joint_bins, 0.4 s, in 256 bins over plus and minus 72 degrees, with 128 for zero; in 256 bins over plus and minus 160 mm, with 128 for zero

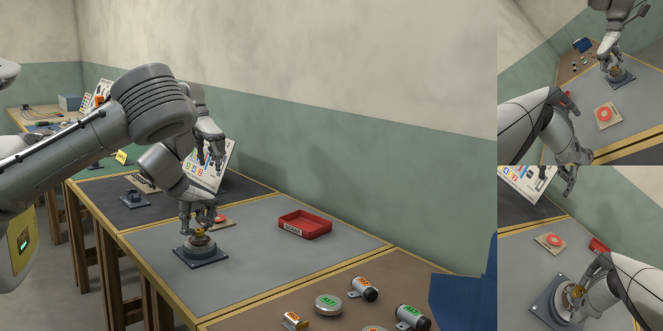R joints 117 40 -102 113 -108 51 -97, 517 42 64, 0 -1 -100, 90 43 -1, 11, tips 17 32 122, 18 70 123, 7 48 68, -11 46 61. L joints 53 80 -28 113 108 -73 -14, 585 323 159, 1 -2 -100, -50 87 -2, 44, tips 12 -9 134, 16 -93 135, 7 -47 80, -10 -43 71. Torso joints 565. Base. Camera 420 -1002 556, 20 93 -29, 98 -22 -1

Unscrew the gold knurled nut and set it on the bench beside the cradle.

116 138 127 118 170 98 29 0 128 125 129 127 131 129 128 128 128 128 128 128 128 128 128 128 128 128 128 109 128 128 128 128 128 128 128 128 128 128 128 128 128 128 128 128
